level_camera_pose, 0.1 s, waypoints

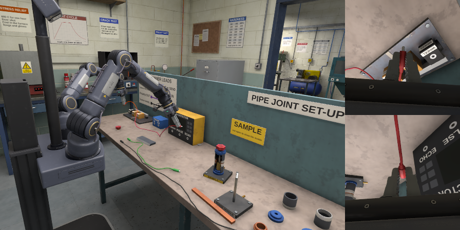R 44 408 1183, 49 87 -11, 23 0 97, 10. L -404 422 1748, 18 98 -2, 16 -1 99, 10. Base. Camera 1401, 1 28 96, 100 -3 0
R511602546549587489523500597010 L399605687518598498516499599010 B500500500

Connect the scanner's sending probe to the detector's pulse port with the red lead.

R505604551550586502498499600000 L405602688541591498508499600000
